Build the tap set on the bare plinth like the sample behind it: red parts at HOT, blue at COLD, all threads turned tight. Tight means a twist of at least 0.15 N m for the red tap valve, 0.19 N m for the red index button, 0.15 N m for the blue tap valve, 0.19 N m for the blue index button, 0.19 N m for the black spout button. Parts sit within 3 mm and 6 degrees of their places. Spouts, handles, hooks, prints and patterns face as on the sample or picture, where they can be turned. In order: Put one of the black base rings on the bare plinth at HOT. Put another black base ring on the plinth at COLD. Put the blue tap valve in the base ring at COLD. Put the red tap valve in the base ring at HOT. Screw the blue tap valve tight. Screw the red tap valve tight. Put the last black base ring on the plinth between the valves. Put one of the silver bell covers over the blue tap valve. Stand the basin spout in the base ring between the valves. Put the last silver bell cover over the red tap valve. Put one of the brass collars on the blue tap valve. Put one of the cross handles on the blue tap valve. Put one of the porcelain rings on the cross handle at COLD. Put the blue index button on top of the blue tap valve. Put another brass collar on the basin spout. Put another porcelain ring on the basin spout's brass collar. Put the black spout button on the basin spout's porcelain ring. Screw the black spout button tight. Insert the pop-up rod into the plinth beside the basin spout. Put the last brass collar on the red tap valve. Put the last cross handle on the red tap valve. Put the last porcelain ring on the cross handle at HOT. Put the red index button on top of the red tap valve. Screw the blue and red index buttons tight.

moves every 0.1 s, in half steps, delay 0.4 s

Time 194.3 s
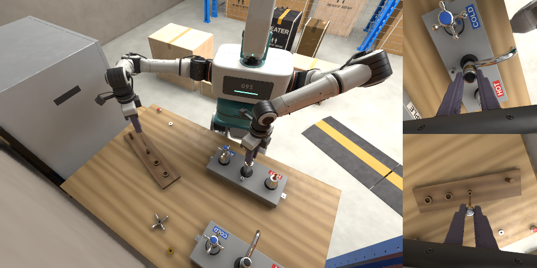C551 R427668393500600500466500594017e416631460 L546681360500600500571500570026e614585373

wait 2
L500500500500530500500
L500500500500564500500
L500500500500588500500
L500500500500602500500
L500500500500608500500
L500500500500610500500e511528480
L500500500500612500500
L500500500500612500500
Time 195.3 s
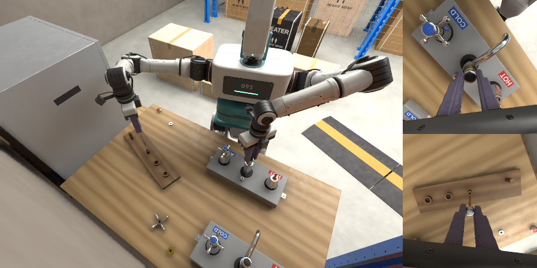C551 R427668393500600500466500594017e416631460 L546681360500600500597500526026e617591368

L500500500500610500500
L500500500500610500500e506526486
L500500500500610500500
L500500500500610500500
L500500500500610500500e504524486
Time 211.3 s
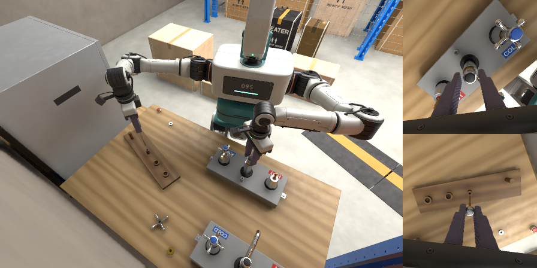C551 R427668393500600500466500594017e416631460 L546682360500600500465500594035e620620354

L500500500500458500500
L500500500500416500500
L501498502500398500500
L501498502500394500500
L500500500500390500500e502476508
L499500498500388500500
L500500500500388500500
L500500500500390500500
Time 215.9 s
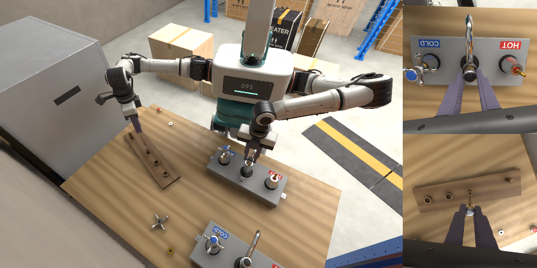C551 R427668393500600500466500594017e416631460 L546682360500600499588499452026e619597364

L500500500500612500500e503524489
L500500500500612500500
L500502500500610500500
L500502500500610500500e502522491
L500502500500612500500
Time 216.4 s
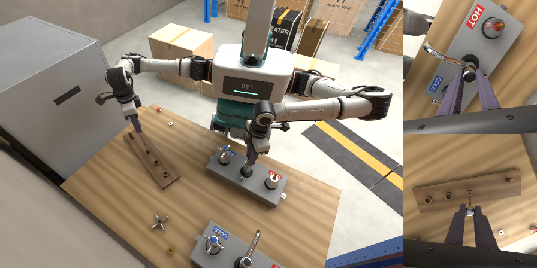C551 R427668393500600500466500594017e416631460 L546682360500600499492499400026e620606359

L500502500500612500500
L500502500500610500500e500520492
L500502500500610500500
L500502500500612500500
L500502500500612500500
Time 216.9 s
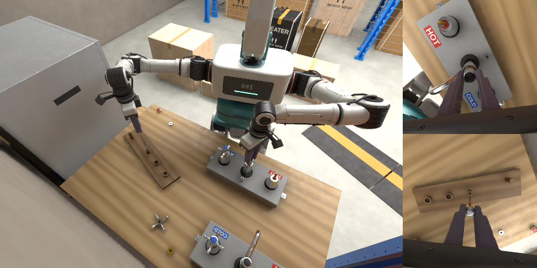C551 R427668393500600500466500594017e416631460 L546682361500600500415499447026e621611357

L500502500500610500500e496518495
L500502500500600500500
L500502500500564500500
hold
hold
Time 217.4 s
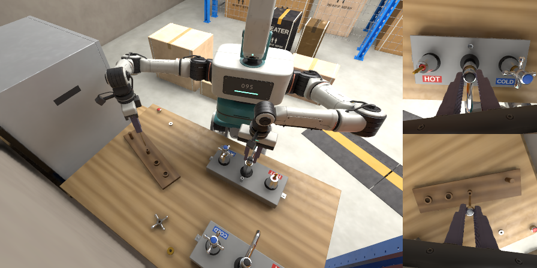C551 R427668393500600500466500594017e416631460 L546682361500600500417500555026e621618354

hold
L500502500500522500500
L500502500500540500500
L500502500500530500500
hold
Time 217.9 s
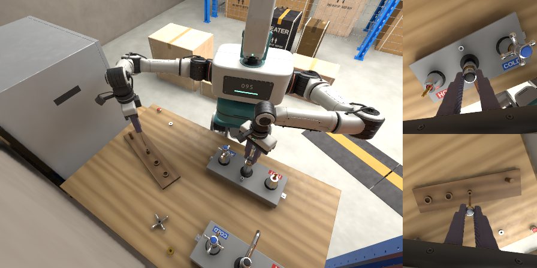C551 R427668393500600500466500594017e416631460 L546682361500600500435500576026e621620354

hold
L500502500500522500500
L500502500500540500500e498500501
L500502500500530500500
hold
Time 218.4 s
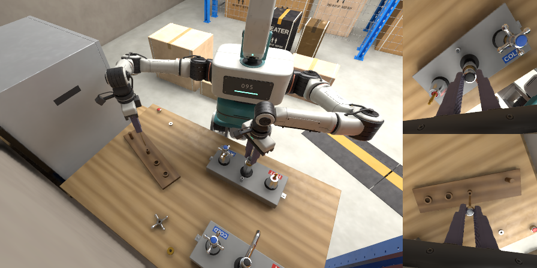C551 R427668393500600500466500594017e416631460 L546682361500600500452500588026e621621354

L500502500500502500500
hold
L500502500500504500500
L500502500500522500500
L500502500500538500500
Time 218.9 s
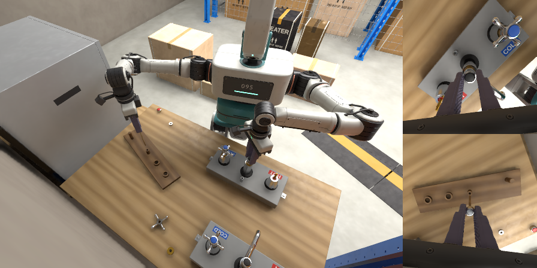C551 R427668393500600500466500594017e416631460 L546682360500600500470500595026e621621354

L500502500500528500500
L500502500500512500500
hold
hold
L500502500500500500510
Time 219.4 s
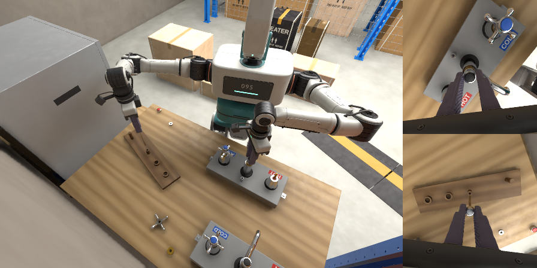C551 R427668393500600500466500594017e416631460 L546682360500600500489500599026e620622353

L500500500500500500509
hold
hold
hold
hold
hold
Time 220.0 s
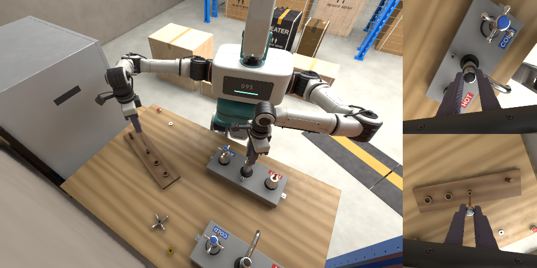C551 R427668393500600500466500594017e416631460 L546682360500600501490499600035e620623353

L500500500500494500500
L500500500500470500500
L500500500500440500500
L500500500500414500500e501484504
L500500500500398500500
L500500500500390500500
L500500500500388500500e500478506
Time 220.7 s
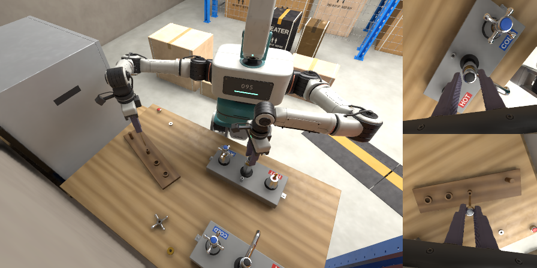C551 R427668393500600500466500594017e416631460 L546682360500600500475499597035e621622353

L500500500500390500500
L500500500500392500500
L500500500502406499500
L500500500500426500484e500482506
L500500500500458500500
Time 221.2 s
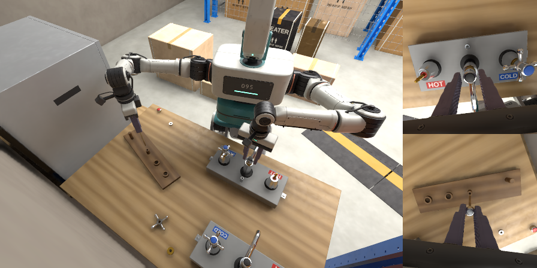C551 R427668393500600500466500594017e416631460 L546682360500600500409500542035e621618355

L498500501500486500500
hold
L500502500501500502500
R500500500
hold
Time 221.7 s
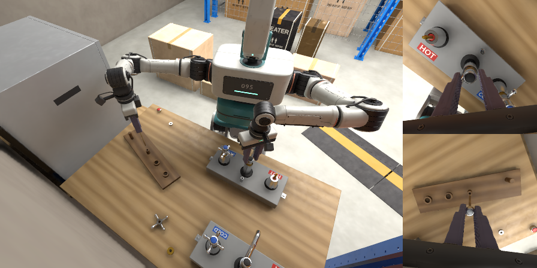C551 R427668393500600500466500594017e416631460 L546682360500600500405500468029e621613356

L500500500500500500490
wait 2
L500500500500544500500
L500502500500588500500
L500502500500606500500e498518494
L500502500500608500500
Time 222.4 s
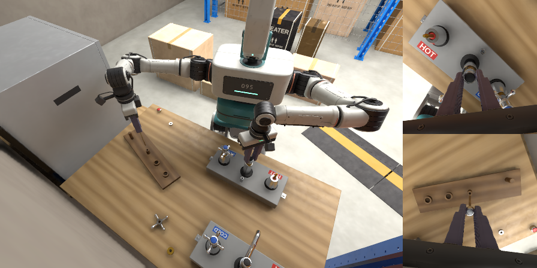C551 R427668393500600500466500594017e416631460 L546682360500600500405500468026e621613356

L500502500500608500500
L500502500500598500500
L500502500500562500500
hold
hold
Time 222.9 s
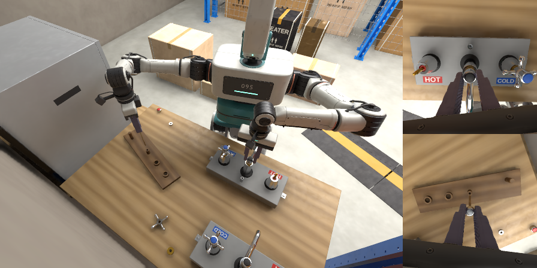C551 R427668393500600500466500594017e416631460 L546682360500600500412500548026e621617355

hold
L500500500500524500500e502494501
L500500500500542500500
L500500500500530500500
L500500500500512500500
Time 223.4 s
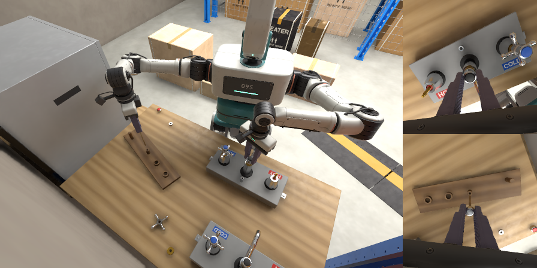C551 R427668393500600500466500594017e416631460 L546682360500600500435500576026e620620354

hold
hold
L500500500500524500500
L500500500500542500500
L500500500500532500500
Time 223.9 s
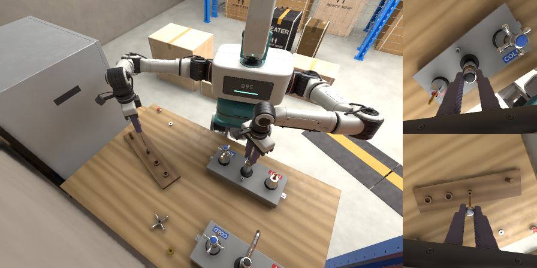C551 R427668393500600500466500594017e416631460 L546682360500600501452500588026e620620354

hold
hold
L500500500500522500500
L500500500500542500500
L500500500500532500500
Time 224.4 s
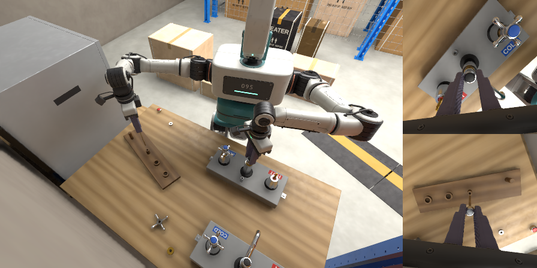C551 R427668393500600500466500594017e416631460 L546682360500600501471500596026e620621353

hold
hold
L500500500500502500519
hold
hold
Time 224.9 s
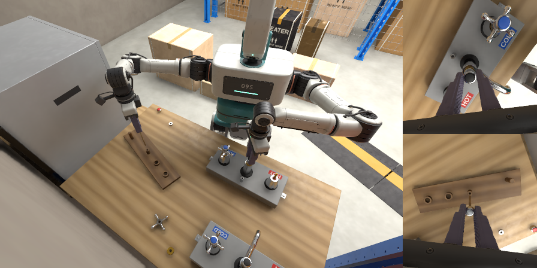C551 R427668393500600500466500594017e416631460 L546682360500600500490500600026e620623353

hold
hold
hold
hold
L500498500500498500500
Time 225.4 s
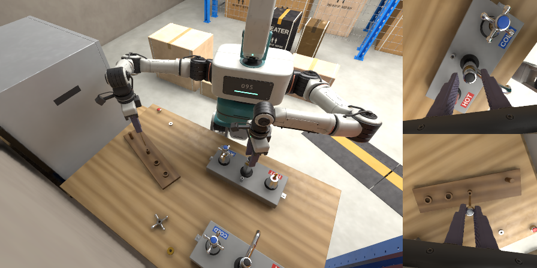C551 R427668393500600500466500594017e416631460 L546682360500600500491500600045e620623353

L500488500
L500474500500498500500
L500466500500490500500
L500464500500484500500
L500466500500486500500
L500472500
L500484500500498500500
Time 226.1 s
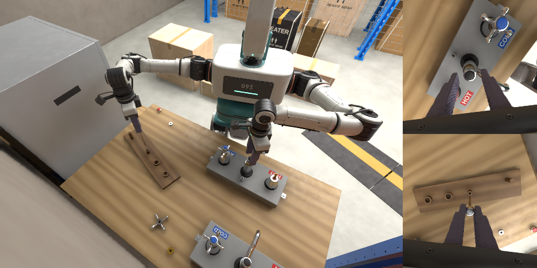C551 R427668393500600500466500594017e416631460 L546678360500600500489500599045e620621353

hold
hold
hold
B498500503
B492500511
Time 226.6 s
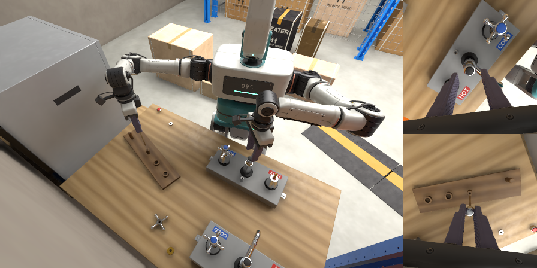C551 R427668393500600500466500594017e416631460 L546671360500600500481500598045e619617354

B484500524
R502498501 L503498503 B475499537
B468498548
R502498500 L502498502 B461498557
B456498565
B452497571
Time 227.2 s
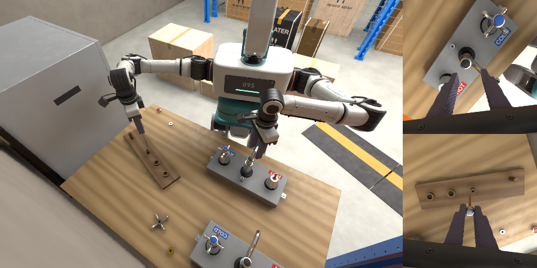C551 R434668390500600501460500591017e418631457 L554672366500600501474499597045e628618365

B450496574
R500500500 B449496576
L500500500 B450497575
B452497572
B455497567
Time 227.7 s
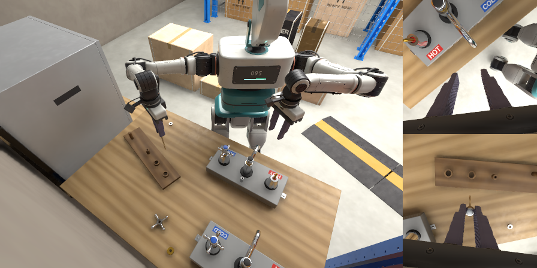C551 R458668386500600501438499579017e425631447 L580671393500600500451500587045e652618410

B460497560
B466498551
R498502499 B473499541
L499502497 B480500530
R498500499 B489500517
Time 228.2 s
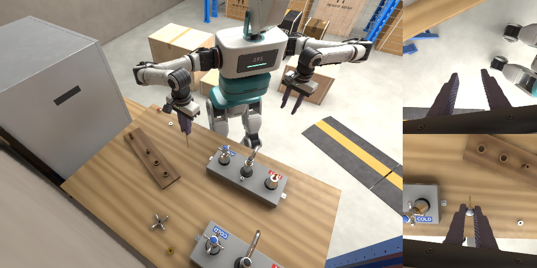C551 R483668389500600500420499560017e436631439 L600671427500600500430500571045e665618463

R496500498 L497500497 B498500505
B509500499
B521500497
L503502499 B533500496
B543500494
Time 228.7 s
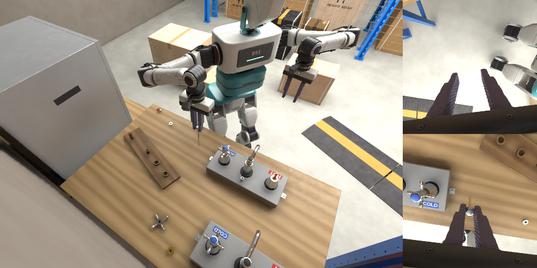C551 R492668392500600500414500551017e440631437 L604671441500600500423500564045e665618482

B551500493
B557499493
B562499493
B564500492
B564500492
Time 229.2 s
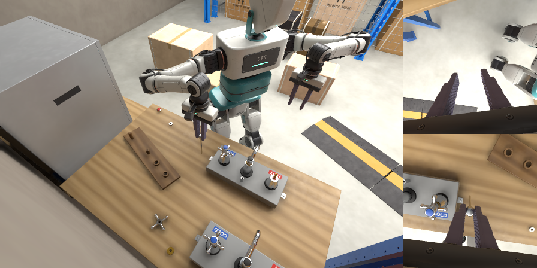C551 R497668375500600500415500553017e446631421 L610671422500600500425500566045e672617462

B561499492
B556499493
B549500494
B541500495
R501498503 B531500496
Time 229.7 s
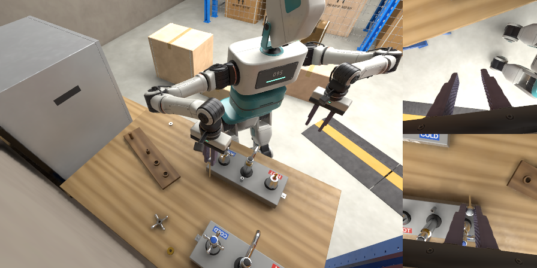C551 R505668344500600500417500556017e456631392 L620672388500600501426500568045e683618427

B519500497
hold
hold
hold
hold
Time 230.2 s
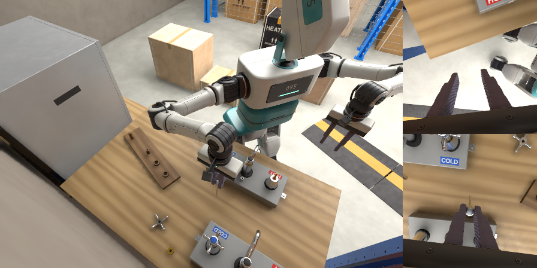C551 R510668327500600501418499557017e461631377 L625672369500600501428499569045e689618407

hold
hold
hold
E491500
E467498
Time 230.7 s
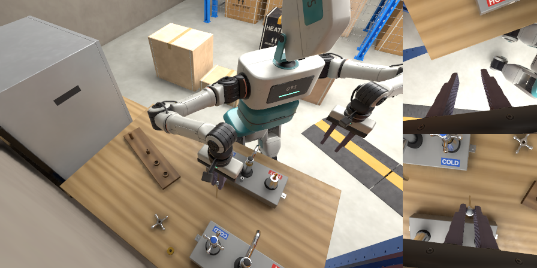C551 R510668327500600500418500557017e462631375 L625671369500600500428500569045e689618406

E437497
E415495
E414496
E435497
hold
hold
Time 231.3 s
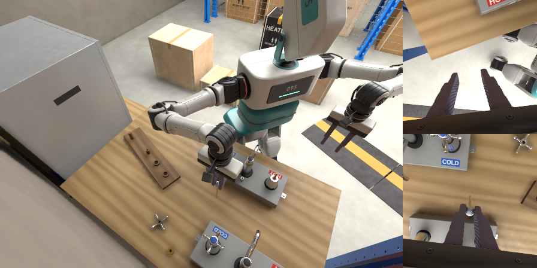C551 R510668327500600500418500557017e462631375 L625671368500600500428500569045e689618406

hold
hold
hold
hold
R502500502 L498500502
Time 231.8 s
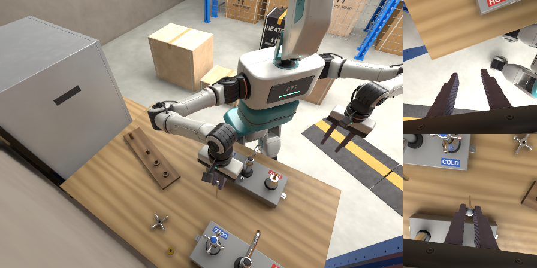C551 R510668327500600500418500557017e462631375 L625671368500600500428500569045e689618406

R511498509 L493500509
R524496518 L484500518
R544494534 L469500533
R563490550 L455500549
R574488561 L444500562
R579490562 L438500567
R578498560 L442500564e468476485
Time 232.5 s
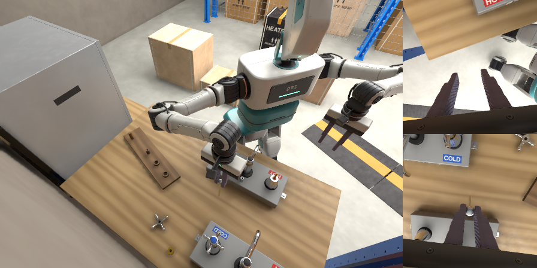C551 R515668331500600500418500557017e462631374 L622672372500600500428500569045e688617405

R570506555 L449500555e469476487
R548516537 L464500540e475484490
R524520520 L476500524
R509514507 L489500511
hold
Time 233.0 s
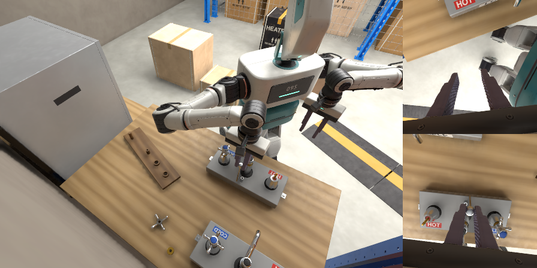C551 R534666345499600499418500557017e468627369 L608672388501600500428500569045e682613402

L500500500
hold
hold
hold
R500500500
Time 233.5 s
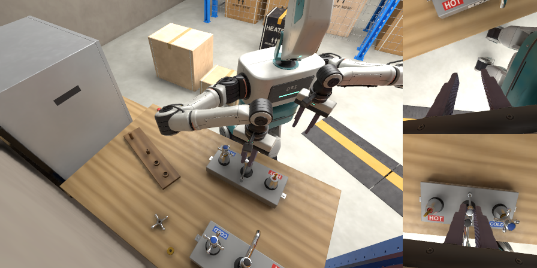C551 R539669349500600500418500557017e470627366 L603672392500600500428500569045e678610400

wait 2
R498502500
R498504502498500500500
R498508502
R500510500
R500510500
R500510500e494498505
R500510500
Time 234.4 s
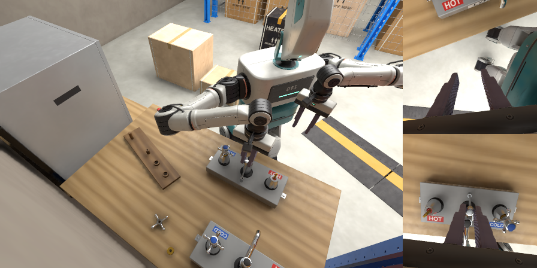C551 R538670350500600499418500557017e470627367 L603672392500600500428500569045e678610400

R500510500
R500510500
R500510500
R500510500
R500510500
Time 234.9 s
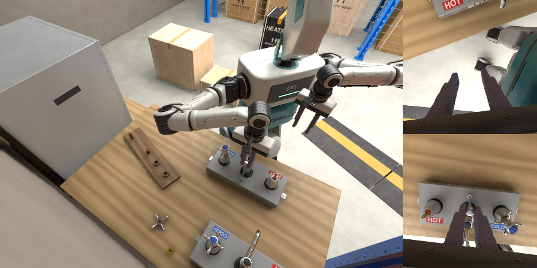C551 R538673350500600499418500557017e469628367 L603672392500600500428500569045e678610400

R500510500
R500510500
R500510500
R500510500
R500508502500500500521
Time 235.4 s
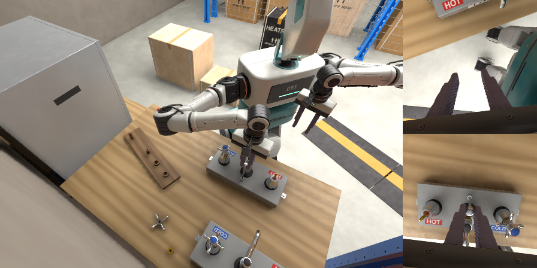C551 R538676350500600499418500557017e468629368 L603672392500600500428500569045e678610400

hold
R500502500
hold
hold
hold
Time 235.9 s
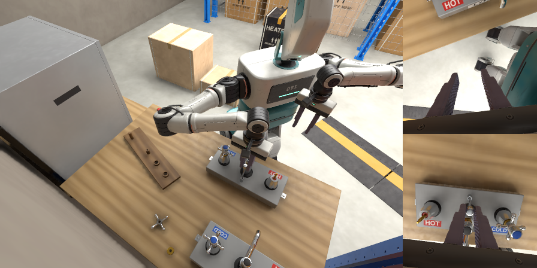C551 R538678350500600499418500557020e468630368 L603672392500600500428500569045e678610400

hold
hold
hold
hold
R500486500
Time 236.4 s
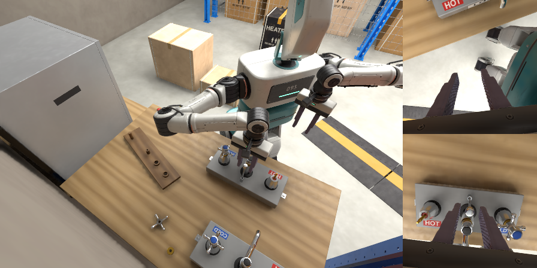C551 R538678350500600499418500557038e468630368 L603672392500600500428500569045e678610400

R498470498500500500506
R491460493
R480458482
R458476462
R438502444
